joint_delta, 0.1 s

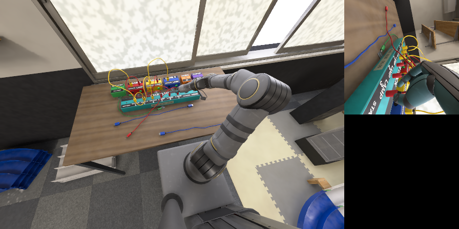R joints 62 30 45 112 50 48 -152, 495 -11 78, 50 15 -85, 5 98 21, 6, tips 8 28 103, 13 56 106, 6 37 54. Torso joints 467. Base. Camera 7 143 625, 52 -11 -85, -21 -98 0

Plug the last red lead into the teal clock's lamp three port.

R544386528545521567546509t504492501i500503500m499500505 B500500500
